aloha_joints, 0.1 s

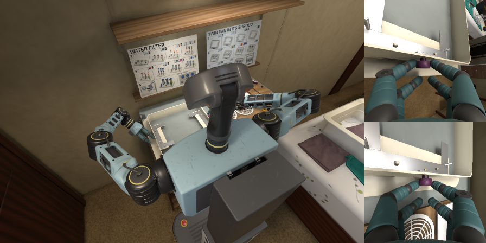R joints 75 88 -100 123 -112 28 -142, 472 -282 45, 56 35 -75, 81 -4 59, 21, tips 19 -18 130, 19 19 131, -19 13 129, -19 -12 129. L joints 84 29 -109 54 -38 89 -156, 482 140 43, -51 -51 -69, -81 3 58, 21, tips 18 15 130, 19 -22 130, -19 -12 129, -19 13 129. Torso joints 651. Base. Camera -188 204 828, 64 -27 -72, -44 -90 -6
[1.464, 0.503, -1.910, 0.940, -0.668, 1.558, -2.720, 0.19, 0.018, 0.015, 0.130, 0.019, -0.022, 0.130, -0.019, -0.012, 0.129, -0.019, 0.013, 0.129, 1.313, 1.537, -1.750, 2.144, -1.958, 0.493, -2.477, 0.18, 0.019, -0.018, 0.130, 0.019, 0.019, 0.131, -0.019, 0.013, 0.129, -0.019, -0.012, 0.129, 0.651, 0.000, 0.000, 0.000]

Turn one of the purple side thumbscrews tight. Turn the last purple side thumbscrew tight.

[1.608, 0.728, -1.976, 1.389, -0.799, 1.179, -2.711, 0.03, 0.018, 0.006, 0.125, 0.019, -0.002, 0.123, -0.019, 0.002, 0.123, -0.019, -0.001, 0.123, 1.429, 1.397, -1.707, 1.974, -1.527, 0.870, -2.645, 0.04, 0.019, -0.007, 0.126, 0.019, -0.002, 0.122, -0.019, -0.001, 0.122, -0.019, 0.002, 0.122, 0.647, 0.000, 0.000, 0.000]
